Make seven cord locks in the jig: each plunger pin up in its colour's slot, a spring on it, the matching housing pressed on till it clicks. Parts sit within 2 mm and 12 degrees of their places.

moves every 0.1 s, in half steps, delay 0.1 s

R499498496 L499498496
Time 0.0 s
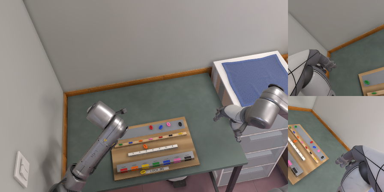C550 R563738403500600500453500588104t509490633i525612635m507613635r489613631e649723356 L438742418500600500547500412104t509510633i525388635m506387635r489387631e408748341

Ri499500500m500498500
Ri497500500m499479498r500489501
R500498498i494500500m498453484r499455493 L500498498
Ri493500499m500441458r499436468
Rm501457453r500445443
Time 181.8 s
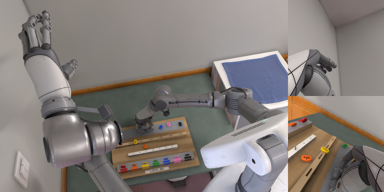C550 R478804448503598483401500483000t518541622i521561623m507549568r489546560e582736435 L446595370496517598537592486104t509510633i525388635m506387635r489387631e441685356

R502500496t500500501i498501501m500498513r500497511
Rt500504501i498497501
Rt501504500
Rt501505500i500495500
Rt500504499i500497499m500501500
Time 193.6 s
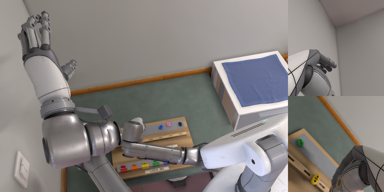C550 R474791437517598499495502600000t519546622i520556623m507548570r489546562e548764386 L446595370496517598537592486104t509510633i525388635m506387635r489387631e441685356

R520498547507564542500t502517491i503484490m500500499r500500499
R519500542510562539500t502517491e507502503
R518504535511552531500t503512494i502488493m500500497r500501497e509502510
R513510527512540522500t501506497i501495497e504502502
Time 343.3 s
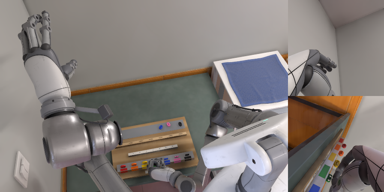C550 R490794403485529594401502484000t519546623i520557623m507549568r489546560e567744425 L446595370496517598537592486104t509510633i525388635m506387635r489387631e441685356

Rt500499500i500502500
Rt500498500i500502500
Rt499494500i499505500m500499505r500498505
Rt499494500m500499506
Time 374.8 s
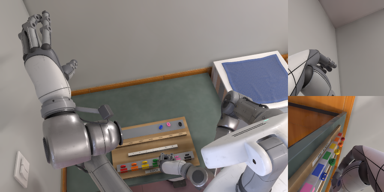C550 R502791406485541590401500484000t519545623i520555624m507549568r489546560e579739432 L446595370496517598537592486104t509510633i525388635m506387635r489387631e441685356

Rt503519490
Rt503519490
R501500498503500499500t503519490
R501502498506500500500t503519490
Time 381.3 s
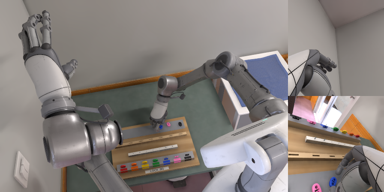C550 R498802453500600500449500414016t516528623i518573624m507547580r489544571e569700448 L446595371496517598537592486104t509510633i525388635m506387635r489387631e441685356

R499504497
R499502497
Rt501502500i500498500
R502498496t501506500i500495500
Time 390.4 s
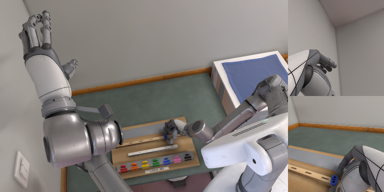C550 R503801437443581487478500598018t516527622i518574624m507547580r489544571e615725436 L446595371496517598537592486104t509510633i525388635m506387635r489387631e441685356

R499502497t501504500i501495500e500512494
Re498504499
Rt501504500i501495500
Rt501504500i500495500
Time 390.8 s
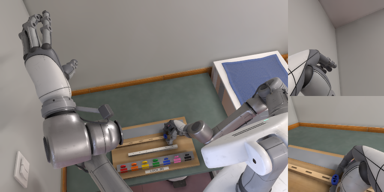C550 R503802437443581487478500598012t516530622i518570624m507547580r489544571e615727436 L446595371496517598537592486104t509510633i525388635m506387635r489387631e441685356

Rt500499500i499500500
Rt500502499i500497498r500500499
Rt500504499i501496498m500500496r500500497
Rt500505499
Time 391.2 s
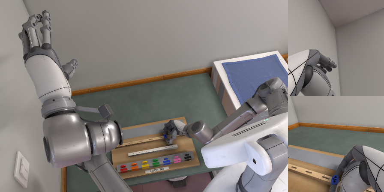C550 R503802437443581487478500598011t516531622i518568623m507547579r489544570e615727436 L446595371496517598537592486104t509510633i525388635m506387635r489387631e441685356

R499492497t500505499r500500497
R499486497t500505499i500496499m500500497r500500497
R500478496501498498500t500504499m500500497r500500497
R499474491504492491500t500504499m500500497r500500497
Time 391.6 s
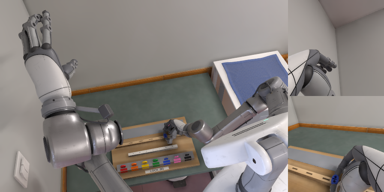C550 R503800437443581487477500597010t517532622i518568624m507547574r489544566e616725436 L446595371496517598537592486104t509510633i525388635m506387635r489387631e441685356

R495474481512478477500t500504499i501495498m500500497r500501497
R491478468518462460500e441438545
R488478456530448447500t500504499m500501497r500501498e413430549
R487476447539440441500e396434544
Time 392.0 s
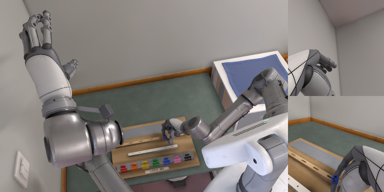C550 R502796431468594488454496589010t517532622i518568623m507548571r489545563e605714444 L446595371496517598537592486104t509510633i525388635m506387635r489387631e441685356

R489478442549436442500e388448532
R493482439556434447500e382464519
R495488438562434454500e384486504
R496494436565434462500e386504492
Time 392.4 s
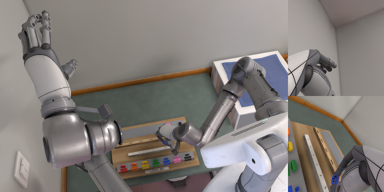C550 R502793421504598521417491555010t517532622i518568623m507548569r489545562e583707448 L446595370496517598537592486104t509510633i525388635m506387635r489387631e441685356

R498500436569434470500e393518482
R500504437571434479500
R504506443567436489500e452556470
R508506449559444494500e501572472
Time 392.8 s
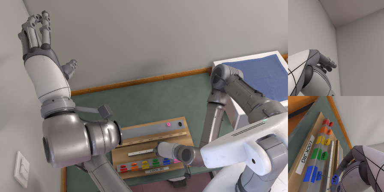C550 R502792409493570571400491500010t517532622i518568623m507548569r489545562e565714443 L446595370496517598537592486104t509510633i525388635m506387635r489387631e441685356

R507506466542462498500e521558480
R506504481523478501500e518532488
R501502492508490501500e510510497
Rt500504499r500501499
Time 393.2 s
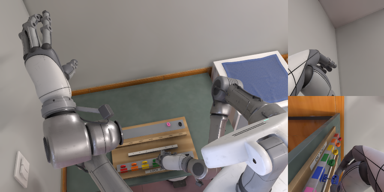C550 R502792406482559579402492484010t517532622i518568623m507548569r489545562e568723440 L446595370496517598537592486104t509510633i525388635m506387635r489387631e441685356

R501500498500500500500t500504499
Rt500504499
Rt500504499
R500500500t500504499e506502500
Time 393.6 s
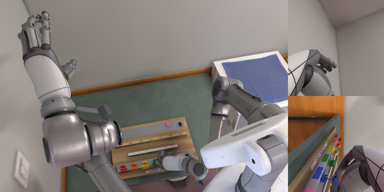C550 R502792406482559579402492484010t517532622i518568623m507548569r489546561e568723440 L446595370496517598537592486104t509510633i525388635m506387635r489387631e441685356

R500500500499500497500t500504499e515506500
R500502500t500504499e520508499
R500502500t499504499e518508499
R500504500t499504499
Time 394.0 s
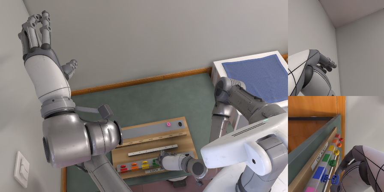C550 R502793407483559579402493484010t517532622i518568623m507548569r489546561e572725440 L446595370496517598537592486104t509510633i525388635m506387635r489387631e441685356

R501506498t499504499
R501506498t499504499
R501506498t499504499
R500506500t499504499
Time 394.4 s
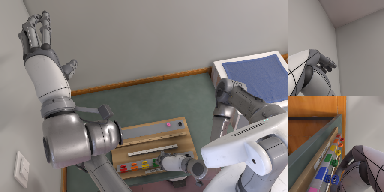C550 R502795407483559579402493484010t517532622i518568623m507548569r489546561e572726439 L446595370496517598537592486104t509510633i525388635m506387635r489387631e441685356

R501506498t499504499
R501504498t499504499
R501502498t499504499
R501502498t499504499
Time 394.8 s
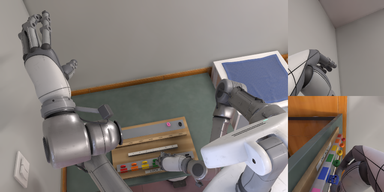C550 R502796407483559579402493484010t517532622i518568623m507548569r489546561e572727439 L446595370496517598537592486104t509510633i525388635m506387635r489387631e441685356

Rt499504499
Rt499504499
Rt499504499
Rt499503499i500497499
Rt500501500i500499500
Rt500499500i500501500
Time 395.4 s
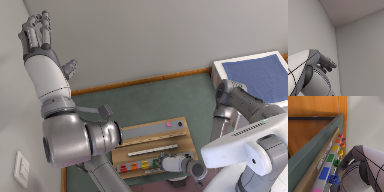C550 R502796407483559579402493484011t517532622i518568623m507548569r489546561e572727439 L446595370496517598537592486104t509510633i525388635m506387635r489387631e441685356

hold
Rt500499500i500501500
Rt500499500i500501500
Rt500498500i500502500
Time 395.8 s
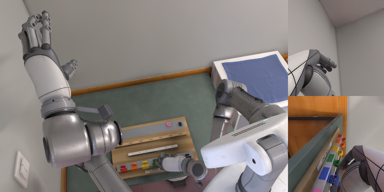C550 R502796407483559579402493484013t516530622i518570624m507548569r489546561e572727439 L446595370496517598537592486104t509510633i525388635m506387635r489387631e441685356

hold
Rt500499500i500502500m500499504r500499503
R501494498m500499506r500499506
R501488498m500499508r500498507
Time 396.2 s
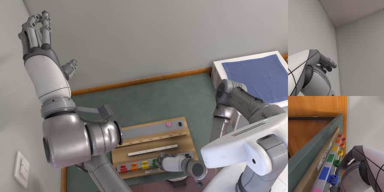C550 R502796407483559579402493484015t516529622i518572624m507548571r489545563e572727439 L446595370496517598537592486104t509510633i525388635m506387635r489387631e441685356

R501480498496500498500m499500506r500499506
R501476498490500498500t500501500i500498500m499500505r500499505
R499480502470500494500t501505500i500495500e521450528
R500484506447498491500e540420540
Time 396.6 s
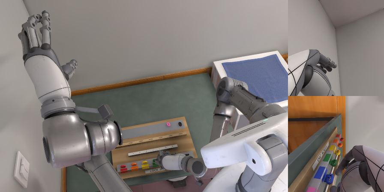C550 R502793406484564575401493484014t516529622i518571624m506547579r489544571e575721442 L446595370496517598537592486104t509510633i525388635m506387635r489387631e441685356

R501486509428498486500i501495500e559396546
R502488512417498481500t501504500i501495500e568390539
R500488511417496481500t501504500i501495500e561396529
R500488511425496482500t501504501i500495500e540414518
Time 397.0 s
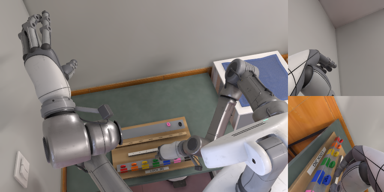C550 R502792407492594534401497486006t517535622i519565624m506547580r489544572e587701450 L446595370496517598537592486104t509510633i525388635m506387635r489387631e441685356

R499490508447496487500t501504501i500495500e518444509
R498492504468498493500t501504500i500494500e507468505
R498496499486500497500t501506500i500494500e499488502
Rt501506500i501494500
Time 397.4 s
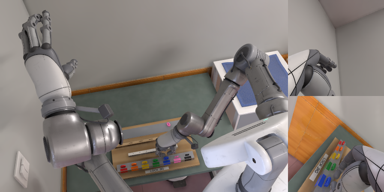C550 R502791407500600501401500484000t518540623i519560624m506547580r489544572e589693451 L446595371496517598537592486104t509510633i525388635m506387635r489387631e441685356

Rt501505500i501496499
R501500498500500500500t501503499i501496498r500500499
R501500498t501505498i501495497m500500497r500500497
Rt500504499i500496498
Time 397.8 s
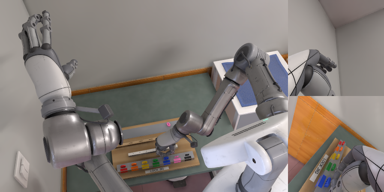C550 R502791407500600500401500484000t518544623i520556624m506547580r489544571e589693451 L446595370496517598537592486104t509510633i525388635m506387635r489387631e441685356

Rt500504499i500496498m500500496r500500497
R502500496m500500497r500500497
R500502494m500500497r500501497
R500506494t501503498i501497498
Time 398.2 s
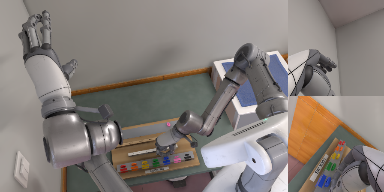C550 R502791407500600500401500484000t519544623i519556624m507547576r489544567e589693451 L446595370496517598537592486104t509510633i525388635m506387635r489387631e441685356

R500510494t501502498
R500508494
R500506494
R500506496
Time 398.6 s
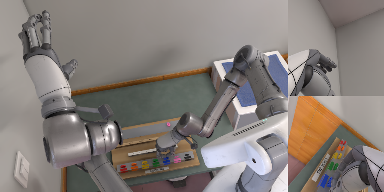C550 R502793406500600500401500484000t519543622i520556624m507547574r489545566e589695451 L446595371496517598537592486104t509510633i525388635m506387635r489387631e441685356

R502506496
R501506498
R501508498
R501510498i500498499
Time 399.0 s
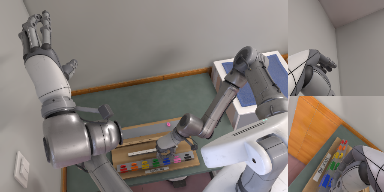C550 R502794406500600500401500484000t518543622i520555623m507547574r489545566e589697450 L446595370496517598537592486104t509510633i525388635m506387635r489387631e441685356

R503514499t501506498i501495498
R503516499t503514495i502488494m500500499
R503518499t505522491i504481489m500501497r500501498
R503522499i504481488m500500497r500501497
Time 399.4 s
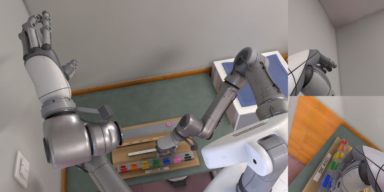C550 R502795406500600500401500484000t519544621i521554621m507547574r489545566e589697450 L446595370496517598537592486104t509510633i525388635m506387635r489387631e441685356

R502524501t504519493i504483491m500500497
Rt502517495i503486494m500500498r500500498
Rt502518495i503486494
Rt502518494i503485493
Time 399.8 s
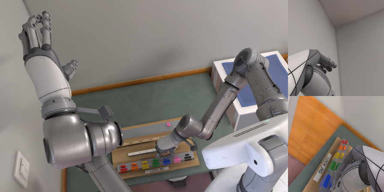C550 R502795406499600500401499484000t519544620i520553621m507548570r489546562e589698450 L446595370496517598537592486104t509510633i525388635m506387635r489387631e441685356

Rt499498502i499502503m500499510r500498509
Rt500500502
R504514500
R506504500t499496502i498509503
R506490502503500499500t499495502i498509503
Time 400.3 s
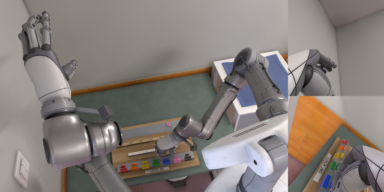C550 R502795405500600500401500484000t518542621i520554621m507546579r489544571e589697450 L446595370496517598537592486104t509510633i525388635m506387635r489387631e441685356

R503478503508502501500t499495502i498510503e494478504
R501478507526504504500i499508502e488490502
R501488513545508506500t500499500i500502500
R502500520564510507500
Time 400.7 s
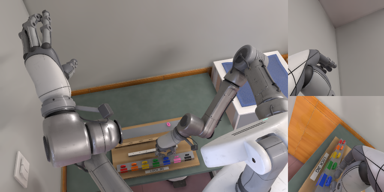C550 R503792409498598517401500487003t517538623i519565624m507547580r489544571e587696450 L446595371496517598537592486104t509510633i525388635m506387635r489387631e441685356

R502508527579512508500i500498499
R500512532586512507500e424580475
R500514532586514505500i500499500e416586468
R499512528576512503500e427582462
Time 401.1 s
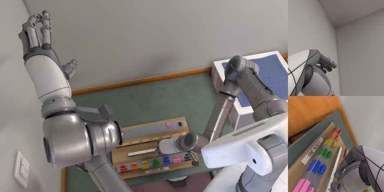C550 R503793417497578562400500495002t518538622i519564624m507547580r489544571e574711446 L446595370496517598537592486104t509510633i525388635m506387635r489387631e441685356

R501512520560510501500e457576463
R502512512537506500500e485556472
R503512503518504499500e501540481
R500508500
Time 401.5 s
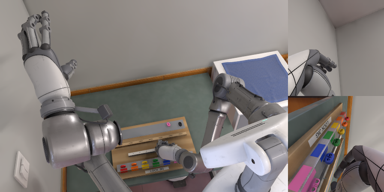C550 R503794422501552586400500501002t518538622i519564624m507547580r489544571e570723440 L446595370496517598537592486104t509510633i525388635m506387635r489387631e441685356

R501504498
hold
R501500498
hold
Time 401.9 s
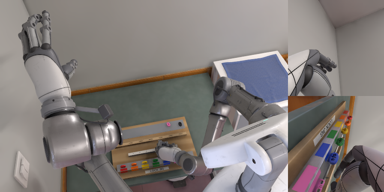C550 R503796422501550586400500501002t518538622i519564624m507547580r489544571e570724440 L446595370496517598537592486104t509510633i525388635m506387635r489387631e441685356

hold
R501502498
R501506498
R501508498
R501508498
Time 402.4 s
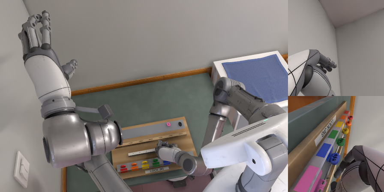C550 R503797422501550586400500501002t518538622i519564624m507547580r489544571e570725439 L446595370496517598537592486104t509510633i525388635m506387635r489387631e441685356

R501508498
R501508498
R501506498
R501504498
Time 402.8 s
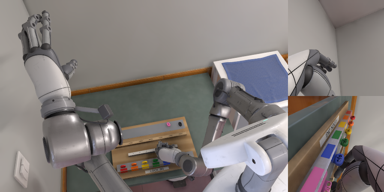C550 R503799422501550586400500501002t518538622i519564624m507547580r489544571e570726439 L446595370496517598537592486104t509510633i525388635m506387635r489387631e441685356

R501502498
hold
R501500498
Rt500503500i500496500
Rt501505500i501495500
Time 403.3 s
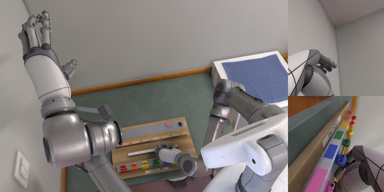C550 R503799422501550586400500501002t518538622i519564624m507547580r489544571e570727439 L446595370496517598537592486104t509510633i525388635m506387635r489387631e441685356

Ri501495500
Rt501505500i501494500
Rt500502500i500497499
Rt501505498i501494497r500500499
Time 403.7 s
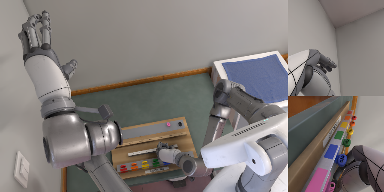C550 R503799422501550586400500501000t518543622i520558625m507547580r489544571e570727439 L446595370496517598537592486104t509510633i525388635m506387635r489387631e441685356

Rt501510496i502491494m500500497r500500497
Rt501509496
Rt501508497i501493497m500500496r500500497
Rt500508497m500500497r500500497
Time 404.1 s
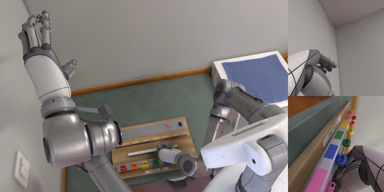C550 R503799422501550586400500501000t519545622i521556623m507547577r489544569e570727439 L446595370496517598537592486104t509510633i525388635m506387635r489387631e441685356

Rt500508497m500500497r500500497
Rt501508496m500500497r500500497
hold
Rt501508496m500500497r500501497
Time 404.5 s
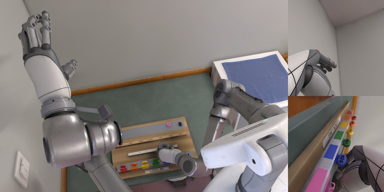C550 R503799422501550586400500501000t519545622i521556623m507547573r489544565e570727439 L446595370496517598537592486104t509510633i525388635m506387635r489387631e441685356

hold
Rt501508496m500500497r500501497
hold
Rt501508496m500501498r500501498
hold
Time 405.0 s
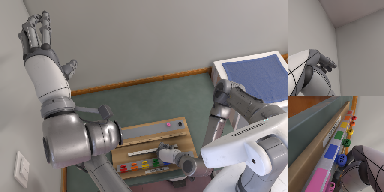C550 R503799422501550586400500501000t519545622i521556623m507548569r489546560e570727439 L446595370496517598537592486104t509510633i525388635m506387635r489387631e441685356

hold
Rt501508496m500501499r500501500
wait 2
Rt500504498i500497498
Rt500499500i500499500m500499501r500499500
Ri500501500
Rt500499500
